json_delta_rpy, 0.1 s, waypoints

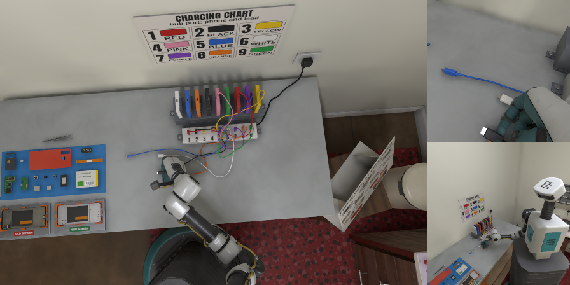R 418 -299 836, 15 45 -88, 80 -58 -15, 1, tips 18 35 106, 18 58 108, 7 44 67, -10 42 59, -22 41 53. Base. Camera 206 -383 2091, 13 -11 -99, -69 -72 -1

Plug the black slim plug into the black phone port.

{"arm": {"position": {"x": 0.5, "y": 0.1, "z": -5.4}, "rotation": {"roll": -0.2, "pitch": -0.2, "yaw": -0.2}, "grip": 0.00, "thumb": {"thumb_x": 0.3, "thumb_y": 1.9, "thumb_z": -1.4}, "index": {"index_x": 0.1, "index_y": -1.9, "index_z": -0.8}, "middle": {"middle_x": 0.0, "middle_y": 0.1, "middle_z": 0.2}, "ring": {"ring_x": -0.2, "ring_y": -0.7, "ring_z": 0.8}, "little": {"little_x": 0.3, "little_y": 0.1, "little_z": -0.2}}, "base": {"forward": 0.1, "left": -0.1, "turn_left": 0.0}}
